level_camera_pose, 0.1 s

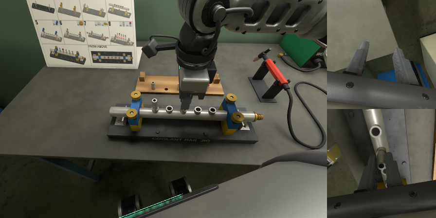R 56 269 222, 0 100 0, 5 0 100, 14. L -412 168 134, -8 99 6, -62 -1 -79, 41. Base. Head -17 54. Camera 386, 0 80 59, 100 0 0
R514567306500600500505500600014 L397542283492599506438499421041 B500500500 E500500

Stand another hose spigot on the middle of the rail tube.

R514569306500600500505500600000 L397542284
